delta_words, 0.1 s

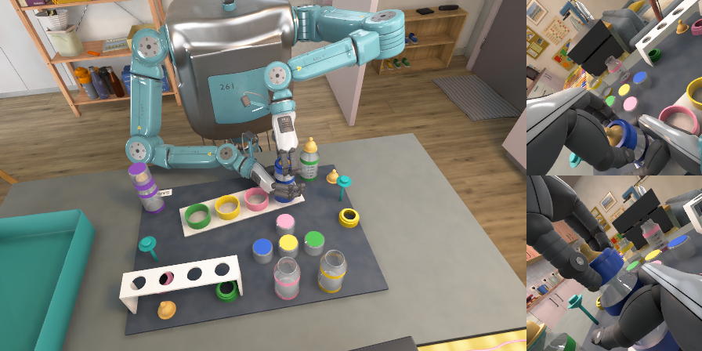R 69 665 610, 99 16 6, 6 0 -100, 43, tips 15 10 125, 21 67 125, 4 67 126. L 26 595 609, 0 100 0, -25 0 97, 43, tips 16 -16 124, 20 -74 125, 4 -74 125. Base. Camera 734, -3 72 69, 100 5 0

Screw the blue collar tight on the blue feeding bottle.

R right 0 close 4t500500500i500498500m500494500 L right 1 down 2 cw 6 close 15t504454483i499530490m501518494
